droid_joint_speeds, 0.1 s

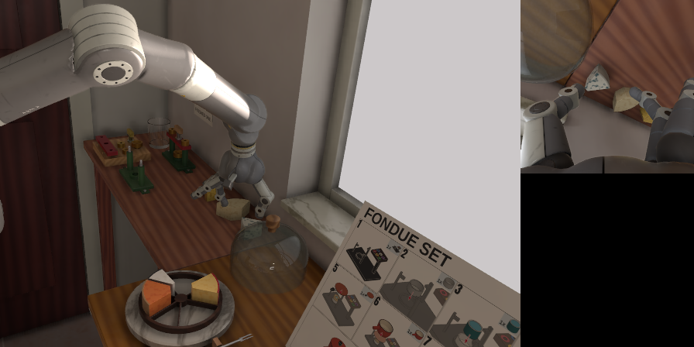R joints 51 58 48 85 -56 56 -119, 694 -191 990, 17 11 -98, -34 94 4, 80, tips 0 -53 176, 30 125 157, 0 51 178, -30 123 159. Torso joints 875. Camera -80 -904 1591, 69 58 -43, 68 -73 8

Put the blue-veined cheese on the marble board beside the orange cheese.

[-0.07, 0.26, 0.05, -0.38, -0.04, 0.16, -0.75, 0.47, 0.000, 0.000, 0.000, 0.000, 0.000, 0.000, 0.000, 0.000, 0.000, 0.000, 0.000, 0.000, 0.001]
